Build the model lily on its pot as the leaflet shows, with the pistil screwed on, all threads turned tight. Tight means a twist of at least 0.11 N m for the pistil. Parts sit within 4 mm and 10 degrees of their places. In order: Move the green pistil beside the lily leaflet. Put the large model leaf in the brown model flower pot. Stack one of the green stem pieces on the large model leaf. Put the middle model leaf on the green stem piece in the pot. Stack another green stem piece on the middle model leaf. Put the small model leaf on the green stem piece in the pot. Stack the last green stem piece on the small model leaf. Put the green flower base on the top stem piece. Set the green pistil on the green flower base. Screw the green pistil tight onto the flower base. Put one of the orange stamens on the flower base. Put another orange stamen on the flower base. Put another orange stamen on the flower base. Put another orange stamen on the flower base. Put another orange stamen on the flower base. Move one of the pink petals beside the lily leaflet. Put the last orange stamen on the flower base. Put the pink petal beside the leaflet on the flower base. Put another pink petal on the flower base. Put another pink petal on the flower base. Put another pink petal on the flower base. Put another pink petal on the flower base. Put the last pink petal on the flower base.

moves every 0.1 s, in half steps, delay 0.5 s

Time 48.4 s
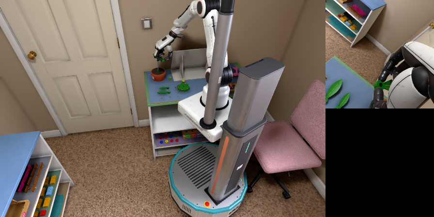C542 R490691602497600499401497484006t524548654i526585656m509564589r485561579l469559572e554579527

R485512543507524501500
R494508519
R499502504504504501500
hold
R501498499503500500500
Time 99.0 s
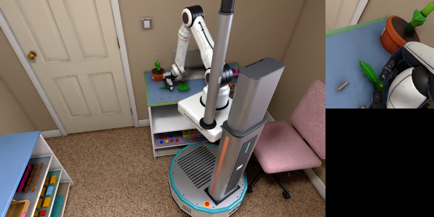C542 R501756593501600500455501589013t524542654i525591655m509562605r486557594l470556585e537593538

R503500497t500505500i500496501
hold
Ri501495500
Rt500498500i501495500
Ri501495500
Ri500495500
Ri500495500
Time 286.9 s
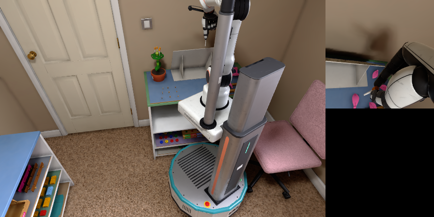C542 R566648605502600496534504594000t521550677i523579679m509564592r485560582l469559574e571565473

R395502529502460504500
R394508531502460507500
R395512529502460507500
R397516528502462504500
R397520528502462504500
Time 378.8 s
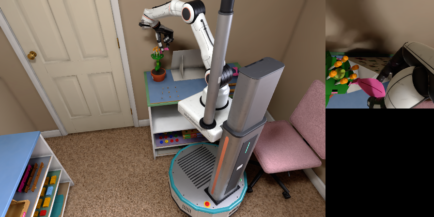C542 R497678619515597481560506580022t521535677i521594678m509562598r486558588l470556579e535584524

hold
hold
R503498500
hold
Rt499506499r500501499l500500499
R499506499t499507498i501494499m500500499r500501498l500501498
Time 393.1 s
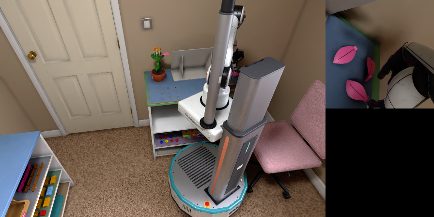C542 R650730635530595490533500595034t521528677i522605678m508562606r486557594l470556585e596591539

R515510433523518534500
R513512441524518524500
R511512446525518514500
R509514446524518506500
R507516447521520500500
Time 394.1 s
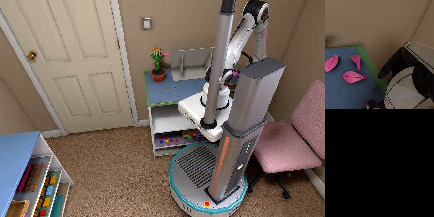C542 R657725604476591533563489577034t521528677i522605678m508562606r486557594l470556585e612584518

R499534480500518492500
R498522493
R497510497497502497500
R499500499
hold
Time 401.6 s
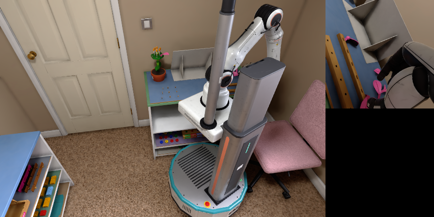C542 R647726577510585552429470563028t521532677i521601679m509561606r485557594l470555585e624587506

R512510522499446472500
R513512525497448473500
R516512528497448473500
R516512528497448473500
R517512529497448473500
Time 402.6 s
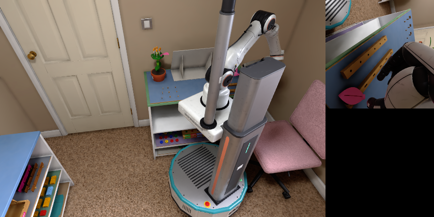C542 R655733590494582557410520462028t521532677i521601679m509561606r485557594l470555585e626600525

hold
hold
R500520500501500499500
R503542500
R501548499
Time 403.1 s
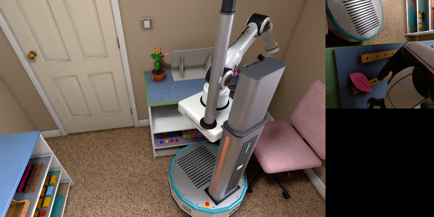C542 R659736596488584553430531435028t521532677i521601679m509561606r485557594l470555585e625605531

R501538499
R497530497
R497522497
R499512499
hold
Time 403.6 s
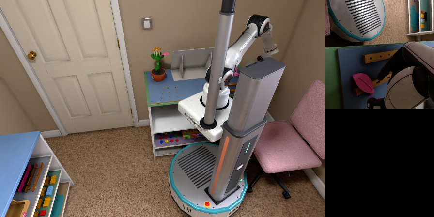C542 R659742596489584553430531436028t521532677i521601679m509561606r485557594l470555585e627609533

hold
Rt500503500i500495500
Rt500506500i500493500
hold
Rt500505500i500493500
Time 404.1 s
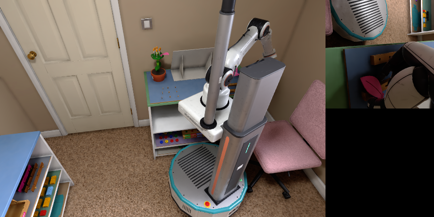C542 R659748596489584553430531436028t521532677i521601678m509561606r485557594l470555585e628612534

Rt501502499i501495499m500500499l501500499
Rt501503499i501495498m500500497r500500497l501501497
Rm500500496r500500496l501500496
Rt500504499i500497499m500500496r500500496l500500496
Rm500500496r500501497l500501497
hold
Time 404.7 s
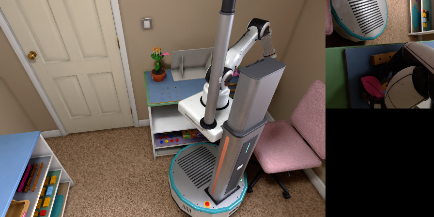C542 R659748596489584553430532436021t521536677i521595679m509561606r485557594l470555585e628612534

hold
R499484499
R499470499
R499462499
R499462499
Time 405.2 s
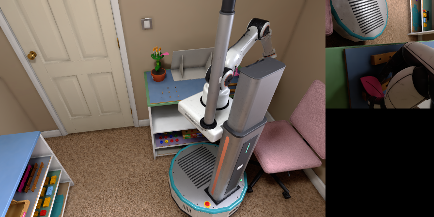C542 R659748596489584553430532436021t521536676i522594678m509562599r486558588l469557580e628612534

R499476501m500500499r500500499l501500499
R497490500
R499500499500500500500
hold
R498492496
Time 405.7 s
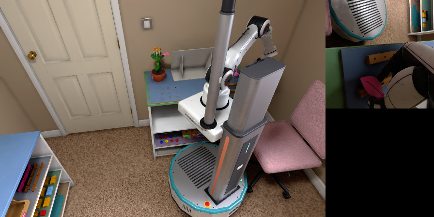C542 R659741596490584553430532436021t521536676i522594678m509562599r486558588l469557579e626607532

R495462488499504499500
R489428474496506499500
R478408464493508499500
R468402463493510499500
R452402467493510499500
R440406470490510499500
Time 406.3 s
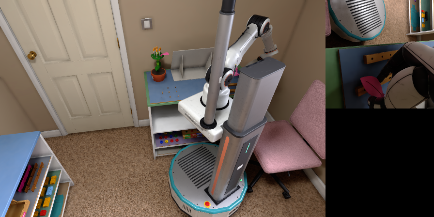C542 R659739595490584553430532436021t521536676i522594678m509562598r486558587l470557579e625604531

R428414475489510501500
R420422479490510502500
R413430483490512502500
R404432486489512501500
R400440491487512502500
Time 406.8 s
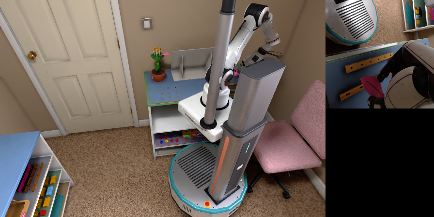C542 R651714586497587549425530441021t521536676i522594678m509562598r486558587l470557579e610584519

R395444494489514503500
R395452497489514503500
R391456498489514503500
R391462501489512503500
R387464503488514505500
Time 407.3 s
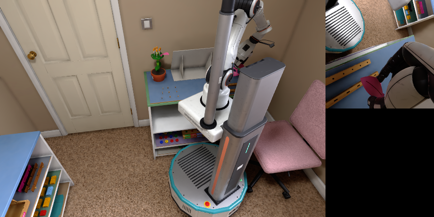C542 R629694581505591540419527448021t521536676i522594678m509562598r486558587l470557579e590571507

R390468506488514505500
R387470508490514505500
R387474511490514505500
R386476510489514506500
R386480513489514506500
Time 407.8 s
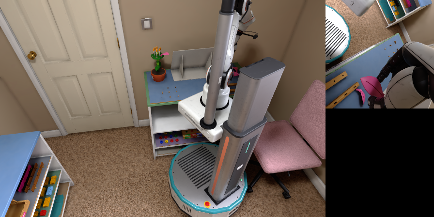C542 R601682580510595530413523457021t521536676i522594678m509562598r486558587l470557579e577566496

R386482516489516506500
R386484518489516506500
R386486518490514508500
R389490518490514508500
R389490521490514508500
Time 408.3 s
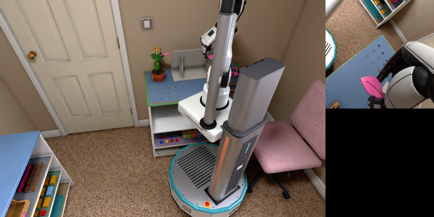C542 R571675582513598518407519468021t521536676i522594678m509562598r486558587l470557579e572565492

R388492525490516508500
R389496527492514509500
R388498528492514509500
R388500531493514507500
R390502535493514507500
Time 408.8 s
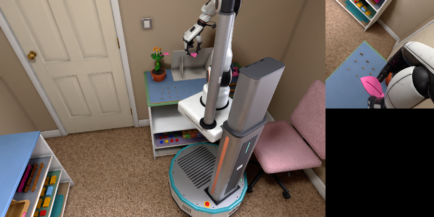C542 R544671585513599507403514478021t521536676i522594678m509562598r486558587l470557579e569566496

R396506538493514507500
R397510542493514507500
R402514546493512507500
R408518557495512509500
R420524565496512507500
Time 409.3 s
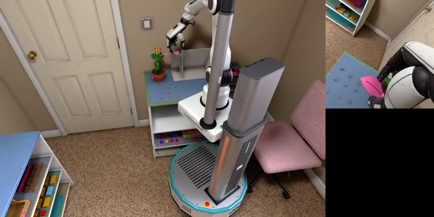C542 R510671593510599495401509492021t521536676i522594678m509562598r486558587l470557579e561570511

R446526559497510506500
R473522548499506507500
R491510527500504506500
R499502510
hold
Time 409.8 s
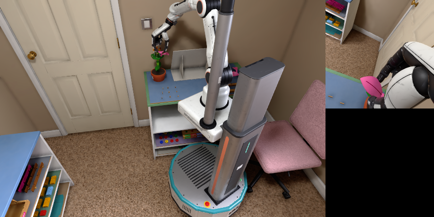C542 R486674604506599487400506502021t521536676i522594678m509562598r486558587l470557579e553578525

hold
hold
R501500499501500501500
R504504496t500505499m500500499r500501499
R507510490501498499500
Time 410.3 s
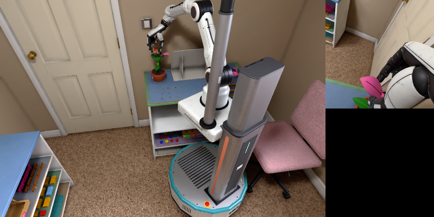C542 R478679615502599484400503507021t521536676i522594678m509562598r486558587l470557579e548586535

R507514490
R504514496
R503514500
R497516503
R496516502
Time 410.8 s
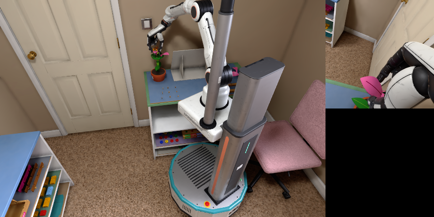C542 R478680614501599485400503507021t521536676i521595678m509562598r486558587l470557579e548585534

R500510500
R503504497
hold
R501498499
hold
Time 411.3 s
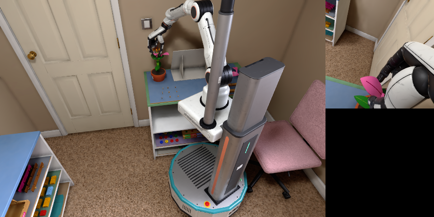C542 R478684614502599486400503506020t521536676i521595678m509562597r486559587l470557578e548586535

hold
hold
hold
R504498498
hold
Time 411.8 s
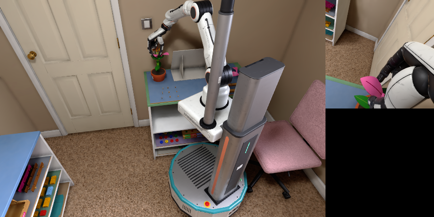C542 R478686614502599486400503506020t521536676i521595678m509562597r486559587l470557578e548586535

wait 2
R503504500
R501510501
R501512501
R501510501t501503500i500497500
R503506500t500501500i500499500
Rt499499500i500501500
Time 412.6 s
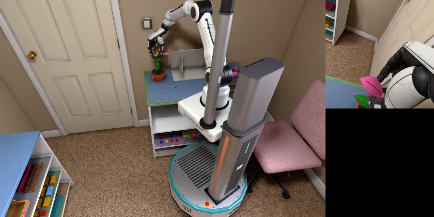C542 R478686614502599486400503506020t521536676i521595678m509562597r486559587l470557578e548586535

Rt499498500
Rt500497500i500502500
Rt500497500i500503500
Rt500495500i500507500m500500501r500500501l500500501
Rm500500503r500500503l500500502
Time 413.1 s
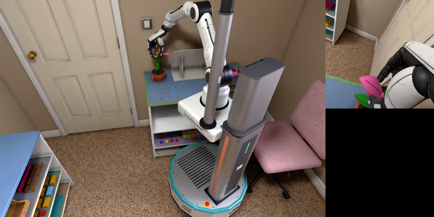C542 R479689615502599486400503506021t521536676i521595678m509562597r486559587l470557578e547587537

Rm500499505r500498504l501498504
Rm499500506r500498504l501498504
R501494499t501500500r500500503l500500503
R501478501m500501503r500500503l500500502
R506460497t501498500i500501500
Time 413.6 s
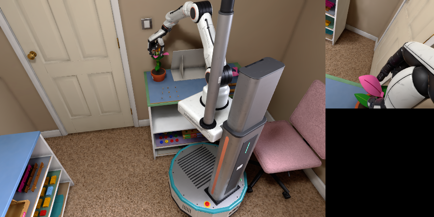C542 R479689615502599486400503506029t521531676i522601678m509562598r486558587l469557579e548587537

R524454468t500498500
R548458438
R570464431
R583472441499498501500
R598480451
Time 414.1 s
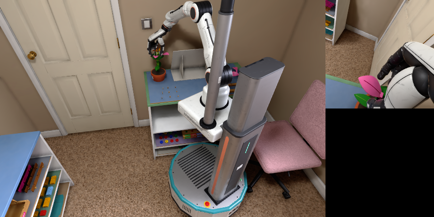C542 R479686615502599486400503506031t521530676i522604678m509562605r486557593l470555584e548586535

R604486459
R607494465496498499500
R606498472
R608502479496498499500
R611506482
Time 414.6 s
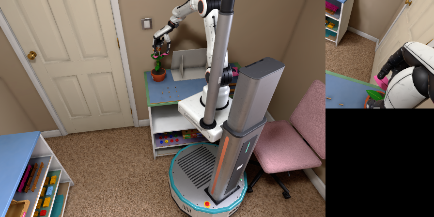C542 R495676601501599487400502506034t521528676i522605678m509562605r486557594l470555584e559574519

R610512486497498497500
R610516492497498497500
R610522494
R607526497497496497500
R609532502
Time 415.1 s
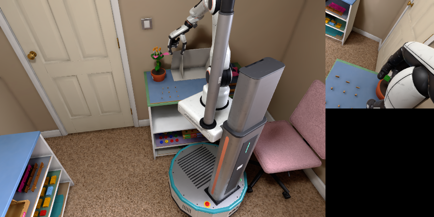C542 R524675593499599486400500505034t521528676i522605678m509562605r486557594l470555584e568570511

R607538507499498499500
R602544509
R597548515499498499500
R593558519
R586566524
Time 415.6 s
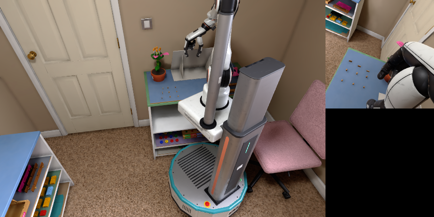C542 R553680591499599484400500503034t521528676i522605678m509562605r486557594l470555584e575571514

R576574529500498497500
R567580533500498497500
R553586537500498497500
R540592539
R526596543
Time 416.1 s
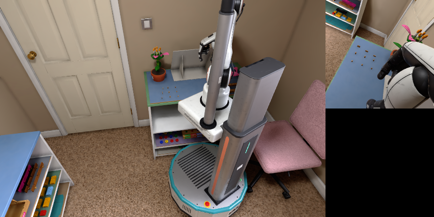C542 R579694596498599483400498503034t521528676i522605678m509562605r486557594l470555584e586579528

R515594543
R505580537503498497500
R499562528
R497532516
hold
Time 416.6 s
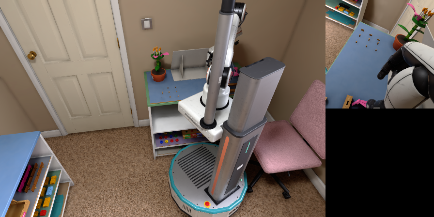C542 R594717605498598482400498501034t521528676i522605678m509562605r486557594l470555584e597597545

R499498499503500500500
hold
hold
R499500499
hold
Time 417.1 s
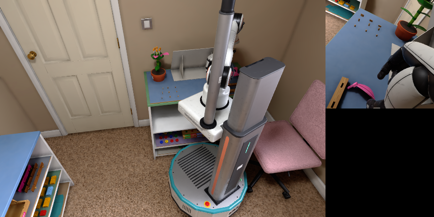C542 R595733613499598482400499501034t521528676i522605678m509562605r486557594l470555584e598608552

hold
R497498497
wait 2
R499498499
hold
R500494497500500503500t500502500i500498500
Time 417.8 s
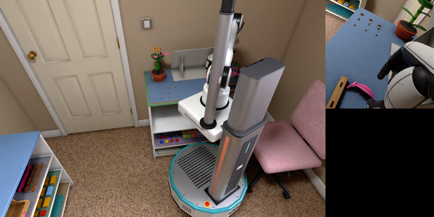C542 R595733613499598482400499501034t521528676i522605678m509562605r486557594l470555584e598608552

R501488496502502510500t500505500i500494499m500500497r500501497l500501498
R505482494505502518500i500495500m499500500r499500500l500501500
R508480491507502528500t500501500i500498500
R511490488509502535500t500503499i500496499m500500499r500500498l501500499
R511510488510504536500t500503500i500496500m500500501r500500501l501500501
R509526490510504539500i499496500
R508534491510502539500t500502501
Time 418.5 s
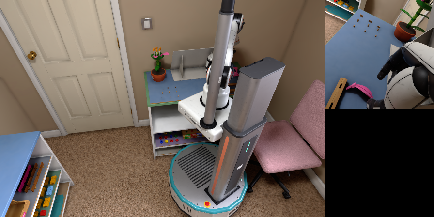C542 R594732613494598484400494501029t521531676i522601678m509562604r486557592l469556583e600608552

R508534494509502535500t500503500i500495500
R505530494509502529500t500504500i500495500
R503526494505502524500t500505500i500495500
R501522496504502517500i500495500
R500524497502502510500t500504500i500495500
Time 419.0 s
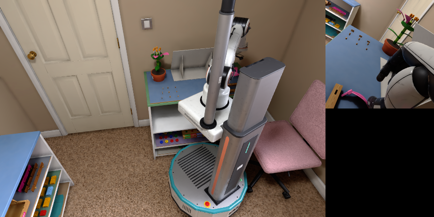C542 R595733611462592493408462502022t522535676i522597678m509561605r486557594l470556585e612621552

R500530497t499504500i500494500
R500532497t499504500i500494500
R501526499t499504500
R501516499t500504500
R504508498t500502500i500499500
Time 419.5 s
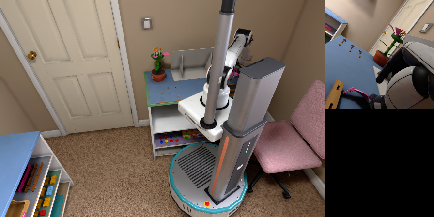C542 R596739611442582499418442500014t522541677i522590678m509561605r486557594l470556585e618635554

R507500498t501503499i501495499m500500498r500500498l500500498
R508498497t500502500i500499500m500501500r500500499l500499500
R508498497t500502500i500501500m500500501
R507500498m500500501r500500501
R507500498l501500500
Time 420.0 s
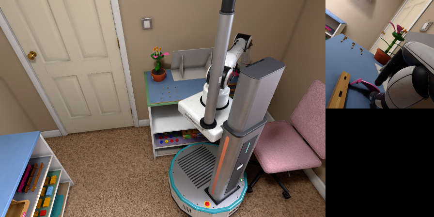C542 R596746611441581499419441501005t521547677i522584678m509562605r486557594l470556585e619641554

R507500498
R508500497
R507502495
R506504497
R506504497
